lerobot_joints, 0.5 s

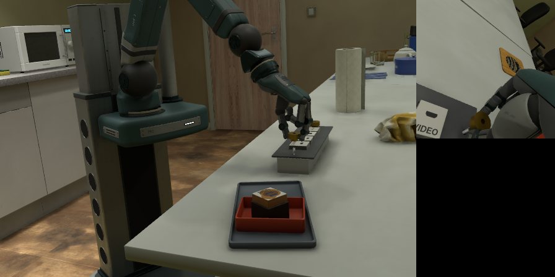R joints -10 18 116 9 0, 582 106 87, -1 0 -100, 99 17 -1, 11, tips 15 30 124, 15 67 125, 6 45 63. Torso joints 470. Base. Camera 1216 -565 318, -80 55 -24, 58 81 -8
{"j1.pos": -9.9, "j2.pos": 17.6, "j3.pos": 116.3, "j4.pos": 9.4, "j5.pos": 0.3, "grip.pos": 12, "thumb_x.pos": 14.9, "thumb_y.pos": 29.8, "thumb_z.pos": 124.4, "index_x.pos": 15.2, "index_y.pos": 67.1, "index_z.pos": 125.3, "middle_x.pos": 6.3, "middle_y.pos": 44.9, "middle_z.pos": 62.6, "t1.pos": 469.6, "forward.pos": 0.0, "left.pos": 0.0, "turn_left.pos": 0.0}

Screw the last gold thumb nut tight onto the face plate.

{"j1.pos": -9.6, "j2.pos": 18.8, "j3.pos": 116.9, "j4.pos": 7.6, "j5.pos": 0.1, "grip.pos": 0, "thumb_x.pos": 16.0, "thumb_y.pos": 39.6, "thumb_z.pos": 122.1, "index_x.pos": 16.5, "index_y.pos": 58.3, "index_z.pos": 122.4, "middle_x.pos": 6.3, "middle_y.pos": 45.0, "middle_z.pos": 62.5, "t1.pos": 469.6, "forward.pos": 0.0, "left.pos": 0.0, "turn_left.pos": 0.0}
